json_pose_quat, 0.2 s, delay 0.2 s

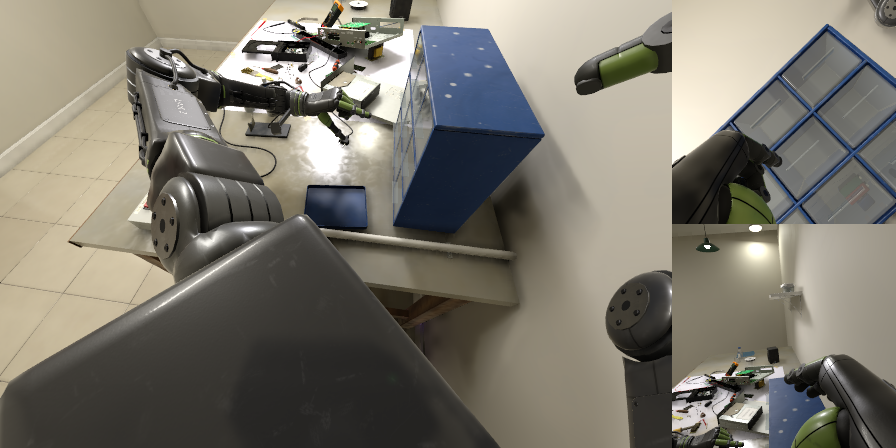R 293 92 1243, 0 81 -59, 87 29 41, 96, tips 15 -12 123, 21 106 124, 4 106 125, -13 107 122, -28 104 102. L 430 467 891, 57 -57 -59, -31 52 -80, 66, tips 15 9 124, 15 -100 126, 6 -44 74, -10 -40 66, -22 -39 59. Camera 62 58 1272, 31 42 -85, 80 -60 0
{"right": {"position": [0.293, 0.092, 1.243], "rotation": [0.225, -0.446, -0.771, -0.394], "gripper": 0.096, "thumb": [0.015, -0.012, 0.123], "index": [0.021, 0.106, 0.124], "middle": [0.004, 0.106, 0.125], "ring": [-0.013, 0.107, 0.122], "little": [-0.028, 0.104, 0.102]}, "left": {"position": [0.430, 0.467, 0.891], "rotation": [0.204, -0.277, 0.848, -0.403], "gripper": 0.066, "thumb": [0.015, 0.009, 0.124], "index": [0.015, -0.100, 0.126], "middle": [0.006, -0.044, 0.074], "ring": [-0.010, -0.040, 0.066], "little": [-0.022, -0.039, 0.059]}}

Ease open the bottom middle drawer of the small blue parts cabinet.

{"right": {"position": [0.292, 0.092, 1.243], "rotation": [0.225, -0.446, -0.771, -0.395]}, "left": {"position": [0.445, 0.453, 0.868], "rotation": [0.119, -0.494, 0.738, -0.444], "index": [0.015, -0.102, 0.125], "middle": [0.006, -0.043, 0.074], "little": [-0.021, -0.039, 0.060]}}
